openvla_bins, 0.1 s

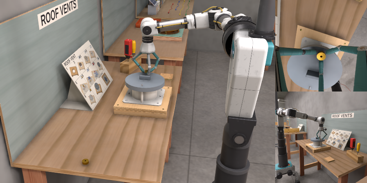R 54 -88 1832, 0 90 43, 92 17 -36, 33, tips 0 -23 168, 20 11 168, -19 11 167. Base. Camera 850, 0 -90 -43

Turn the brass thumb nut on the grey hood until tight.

128 128 128 128 128 128 33 128 129 128 128 128 128 128 128 128 128 128 128
